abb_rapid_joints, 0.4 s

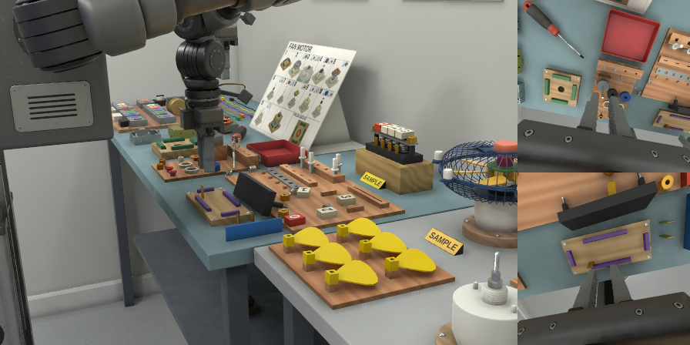R joints 102 -6 -104 126 -71 2 37, 318 -1 943, 0 -1 -100, 7 -100 1, 22. L joints 132 48 -125 120 -74 22 -19, 450 351 1074, 0 0 -100, 8 -100 0, 17. Torso joints 748. Base. Camera 68 -1175 1274, 28 92 -28, 95 -30 -3
T_ROB_R: MoveAbsJ [102.2,-6.2,-103.7,125.7,-70.8,1.6,36.7], vmax, fine, tool0;
T_ROB_R: g_MoveTo 21.9;
T_ROB_L: MoveAbsJ [131.5,47.6,-125.4,119.7,-74.3,21.8,-19.1], vmax, fine, tool0;
T_ROB_L: g_MoveTo 16.9;
Set_torso [748.1];
Set_base [0.0,0.0,0.0];

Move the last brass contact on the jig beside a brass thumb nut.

T_ROB_R: MoveAbsJ [100.8,-11.0,-103.7,122.2,-70.9,1.0,38.0], vmax, fine, tool0;
T_ROB_L: MoveAbsJ [131.6,47.6,-125.4,119.7,-74.3,21.8,-19.1], vmax, fine, tool0;
